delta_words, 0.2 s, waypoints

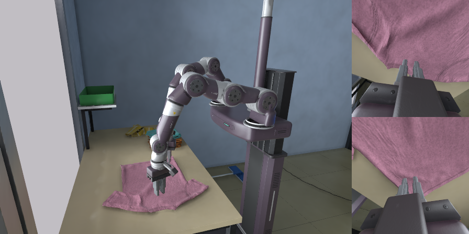R -49 584 1060, 0 100 1, -98 0 19, 16. L -71 585 790, -1 100 -1, 82 1 57, 18. Base. Camera 639, 0 30 95, 100 0 0

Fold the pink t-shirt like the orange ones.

R right 8 up 5 away 36 ccw 14 open 10 L right 57 up 5 away 31 cw 15 open 12 B501500500
